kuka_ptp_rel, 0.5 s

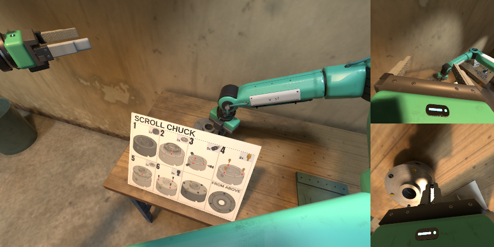R joints 92 47 -119 106 -97 63 117, 540 -248 84, 0 0 -100, -83 -56 0, 9. L joints 52 54 -31 119 -77 39 -9, 577 150 508, 43 -90 -7, -89 -44 14, 110. Torso joints 720. Base. Camera 131 -15 687, 63 -12 -76, -19 -98 0

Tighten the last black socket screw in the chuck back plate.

R: PTP_REL {A1 -0.01, A2 -0.04, A3 0.02, A4 -0.15, A5 0.27, A6 -0.03, A7 -13.83}
R: GRIP(23.7)
